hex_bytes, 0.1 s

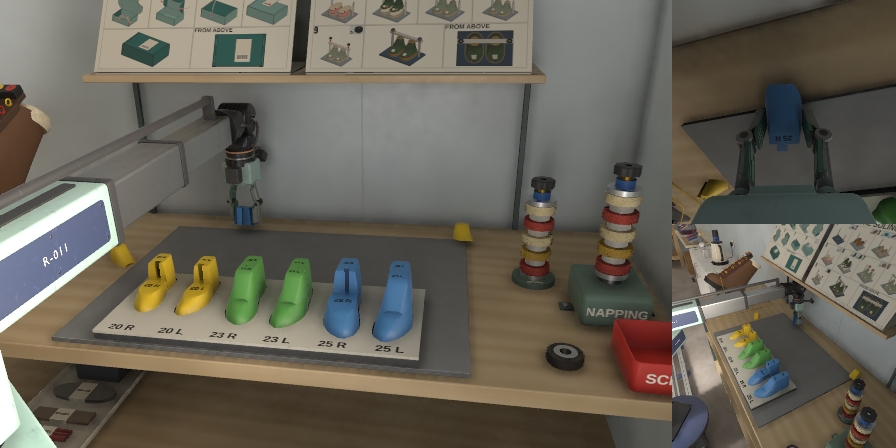R -224 486 1304, 1 100 1, 94 -1 -34, 45. Base. Camera 532, -1 37 93, 100 2 0

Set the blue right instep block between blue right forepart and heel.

77E8F67BF7E57EB9B9A5D800800800
